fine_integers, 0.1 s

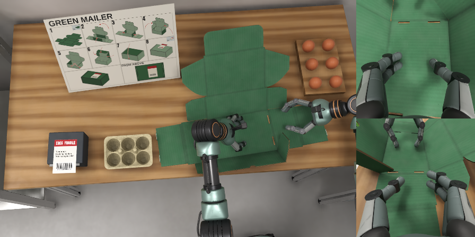R 626 -178 53, 15 79 -59, 99 -8 14, 45, tips 0 -32 146, 12 31 147, -12 31 147. L 615 -10 23, 5 -61 -79, -99 4 -10, 56, tips 0 37 145, 12 -36 147, -12 -36 147. Base. Camera 330 277 1322, 28 -6 -96, -20 -98 0
62636,-17822,5282,-17199,-17028,-10115,4548,0,-3190,14584,1151,3083,14693,-1152,3054,14671,61499,-960,2253,17975,-19373,7164,5596,0,3719,14508,1152,-3586,14680,-1151,-3589,14660,0,0,0

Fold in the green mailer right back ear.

63962,-19889,4733,-18488,-15751,-10429,4548,0,-3182,14591,1151,3106,14622,-1152,3063,14664,61441,-897,926,18031,-19541,7206,5742,0,3896,14602,1151,-3620,14675,-1152,-3592,14675,-16,-4,0
